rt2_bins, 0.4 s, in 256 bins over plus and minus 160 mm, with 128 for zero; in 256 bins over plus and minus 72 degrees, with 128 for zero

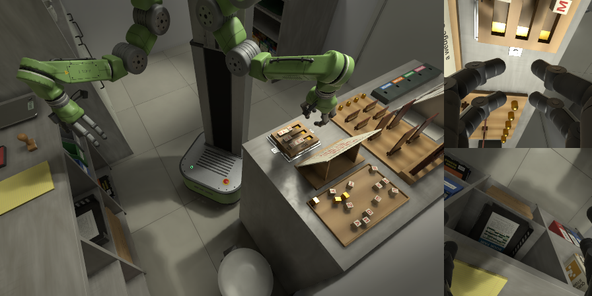R 503 -252 119, 0 0 -100, 0 100 0, 126, tips 18 -74 147, 18 74 147, -18 74 147, -18 -74 147. L 76 476 122, -28 2 -96, -38 -92 9, 23, tips 18 20 146, 18 -20 147, -18 -19 146, -18 20 147. Base. Camera 750 458 736, -52 -30 -80, -45 89 -4

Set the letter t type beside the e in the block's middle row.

0 128 129 128 128 128 128 0 128 128 128 128 128 128 128 128 128 128 128 128 113 202 150 133 132 166 208 128 128 128 128 128 128 128 128 128 128 128 128 128 128 128
